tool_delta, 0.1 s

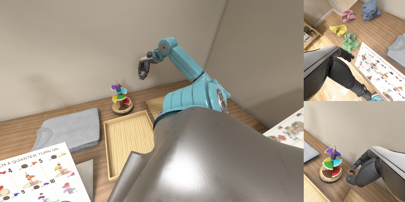R -59 342 572, -31 93 -20, -55 -1 84, 12, tips 15 29 124, 15 66 125, 7 45 63. L -545 225 -31, 42 86 27, 88 -47 12, 96, tips 15 12 123, 21 -106 124, 4 -106 125. Base. Head -71 43. Camera 630, 0 69 73, 100 0 0

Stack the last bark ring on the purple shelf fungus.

R542547517484500536488t500510498i501490498m500500501 L500500500 B500500500 E501500
